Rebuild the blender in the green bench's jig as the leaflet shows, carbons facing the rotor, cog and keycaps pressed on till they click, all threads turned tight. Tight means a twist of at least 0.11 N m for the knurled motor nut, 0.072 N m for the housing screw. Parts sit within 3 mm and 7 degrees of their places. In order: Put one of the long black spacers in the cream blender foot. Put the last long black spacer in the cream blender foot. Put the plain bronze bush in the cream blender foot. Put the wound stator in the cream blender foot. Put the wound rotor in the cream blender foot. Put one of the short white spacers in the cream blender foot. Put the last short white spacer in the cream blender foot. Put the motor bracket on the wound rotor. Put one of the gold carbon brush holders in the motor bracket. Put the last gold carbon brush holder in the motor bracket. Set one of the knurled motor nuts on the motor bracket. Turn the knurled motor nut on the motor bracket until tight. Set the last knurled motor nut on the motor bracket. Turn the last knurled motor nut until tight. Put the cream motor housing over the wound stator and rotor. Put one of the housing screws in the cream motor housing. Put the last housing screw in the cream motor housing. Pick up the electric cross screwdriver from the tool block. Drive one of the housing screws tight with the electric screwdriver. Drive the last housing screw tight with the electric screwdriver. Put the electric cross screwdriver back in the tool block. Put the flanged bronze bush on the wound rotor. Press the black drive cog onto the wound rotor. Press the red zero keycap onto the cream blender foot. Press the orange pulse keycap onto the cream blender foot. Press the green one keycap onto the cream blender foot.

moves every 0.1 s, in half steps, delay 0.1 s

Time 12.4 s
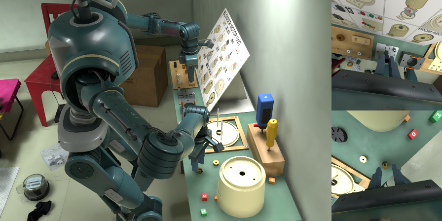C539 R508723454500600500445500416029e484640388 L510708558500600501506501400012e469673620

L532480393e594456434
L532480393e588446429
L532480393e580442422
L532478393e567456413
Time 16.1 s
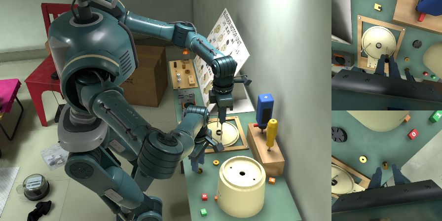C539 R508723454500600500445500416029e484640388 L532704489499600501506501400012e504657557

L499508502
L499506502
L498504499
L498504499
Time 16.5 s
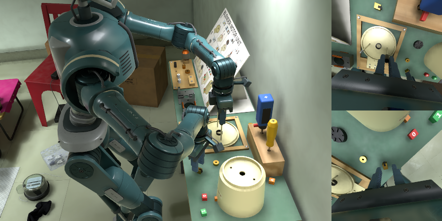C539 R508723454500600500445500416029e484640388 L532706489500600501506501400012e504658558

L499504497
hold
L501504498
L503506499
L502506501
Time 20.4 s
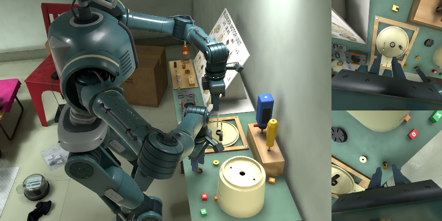C539 R508723454500600500445500416029e484640388 L527701506500600500506500400029e503658576

L466512611e462506606
L468514612e454498609
L468514612
L467514614
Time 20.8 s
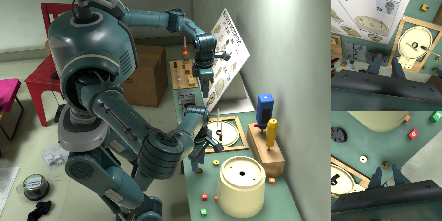C539 R508723454500600500445500416029e484640388 L519703532500600500506500400029e492659605

L466514611
L468514612
L469514610
L468512612
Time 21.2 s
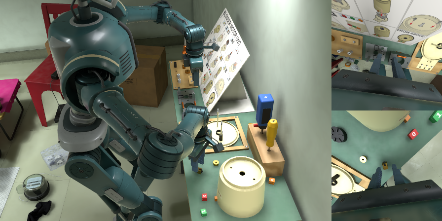C539 R508723454500600500445500416029e484640388 L513706553500600500506500400029e480658620

L465512613502502501500
L465512613
L467514614
L468514612
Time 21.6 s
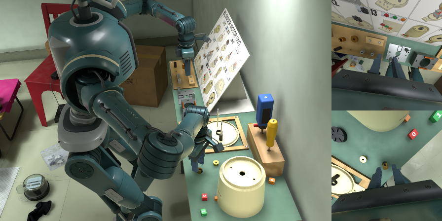C539 R508723454500600500445500416029e484640388 L504709579500600500505500400029e454651637

L466512611
L466512611
L467514609
L470518599
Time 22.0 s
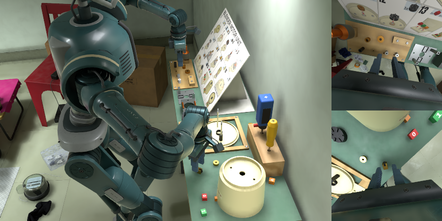C539 R508723454500600500445500416029e484640388 L498711599500600500506500400029e438643642

L475524582
L483526554
L489524533
L495518518
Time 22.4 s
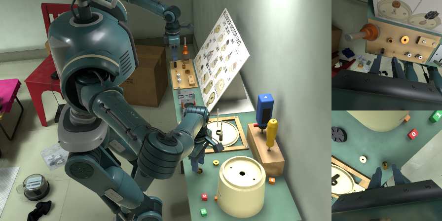C539 R508723454500600500445500416029e484640388 L493716616500600500506500400029e428637643

L497512510
L499508506
hold
hold
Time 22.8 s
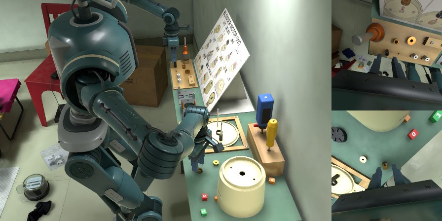C539 R508723454500600500445500416029e484640388 L492719619500600500506500400029e427636642

hold
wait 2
L503512499
L507524499
L507530499
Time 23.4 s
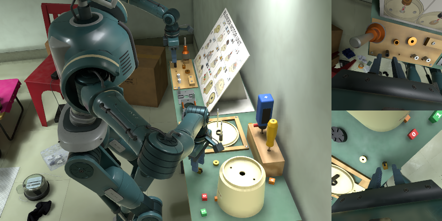C539 R508723454500600500445500416029e484640388 L493720619500600500506500400029e427637643

L505526498
L500520500
L500512500
hold
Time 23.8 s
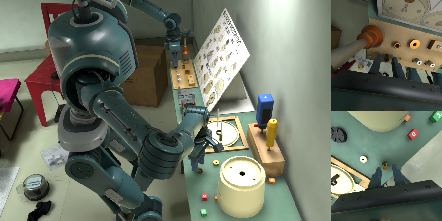C539 R508723454500600500445500416029e484640388 L494725619500600500506500400029e430639642

L500502500
L500500500500500500471
hold
hold
L500500500
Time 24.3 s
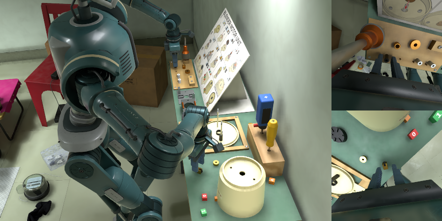C539 R508723454500600500445500416029e484640388 L494726619500600500506500400019e430640642

hold
hold
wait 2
L500490500
L502480496
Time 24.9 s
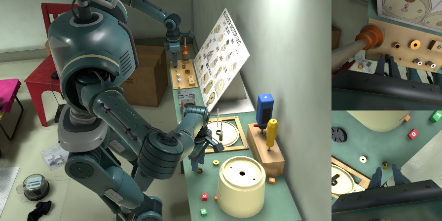C539 R508723454500600500445500416029e484640388 L494725619500600500506500400012e430639642

L506464489
L509454475
L517454450
L527462424
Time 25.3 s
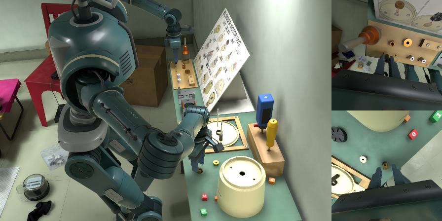C539 R508723454500600500445500416029e484640388 L495718615500600500506500400012e429638643

L534472405e564530495
L537476395e582536487
L538478391
L536480390498500499500
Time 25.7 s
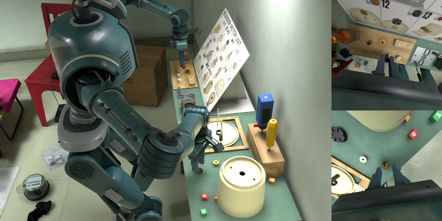C539 R508723454500600500445500416029e484640388 L502712596500600501506501400012e441644641

L538478389
L537478393
L538480391
L538480391
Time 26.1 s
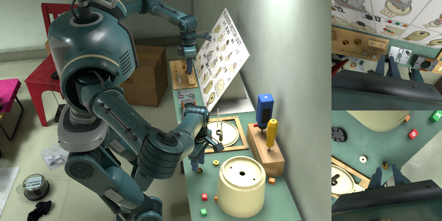C539 R508723454500600500445500416029e484640388 L510707573500600500506500400012e462653634

L536478390
L536478390e590508421
L537480393
L537480393
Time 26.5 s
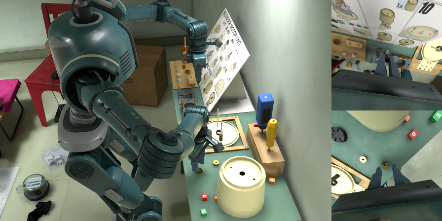C539 R508723454500600500445500416029e484640388 L517703550500600501505501400012e482657618

L537480393
L536478390
L536480394
L534484398
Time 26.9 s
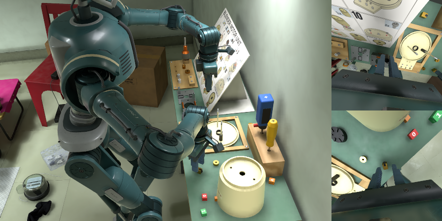C539 R508723454500600500445500416029e484639388 L525698527499600501505501400012e496657598

L531494412
L524504429
L516510452
L509512471
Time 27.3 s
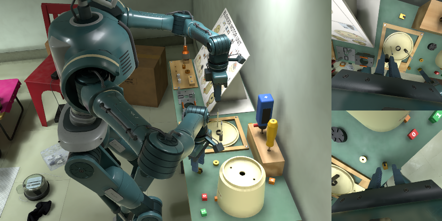C539 R508723454500600500445500416029e484639388 L531698510499600501505501400012e503656580

L507508483
L505506491e504494493
L503502495
hold
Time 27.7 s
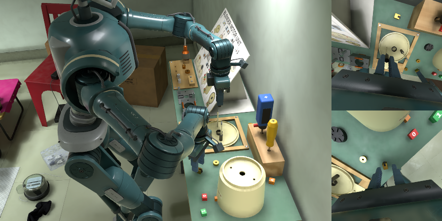C539 R508723454500600500445500416029e484640388 L532699507500600500505500400012e504655575

hold
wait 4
L497502501
L495506502
L493508501499498502500
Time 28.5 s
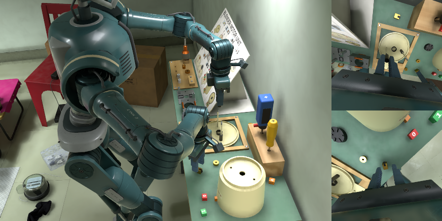C539 R508723454500600500445500416029e484640388 L532700507500600500505500400012e504655576

L494510499
L494510499
L497508501
L500506500
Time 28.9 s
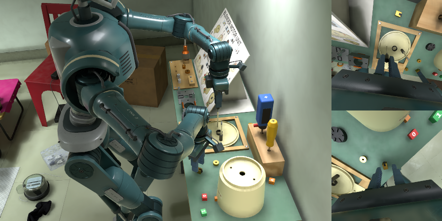C539 R508723454500600500445500416029e484640388 L531701507499600500506500400012e504657576

L500506500
hold
L500504500
L500506500
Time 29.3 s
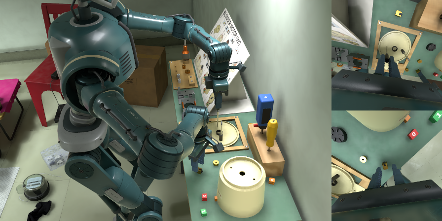C539 R508723454500600500445500416029e484640388 L531702507499600500506500400012e504657576

L500508500
L500508500
L500510500
L500510500
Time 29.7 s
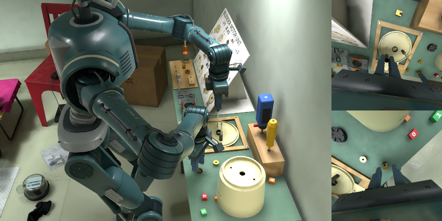C539 R508723454500600500445500416029e484640388 L531704507499600500506500400012e503658576

L500510500
L499508502
hold
L498504499
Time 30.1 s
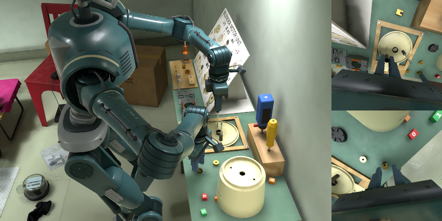C539 R508723454500600500445500416029e484640388 L531706507499600500506500400012e503659576

hold
L499506497
L501506498
L501508498
L502508501
L500500500
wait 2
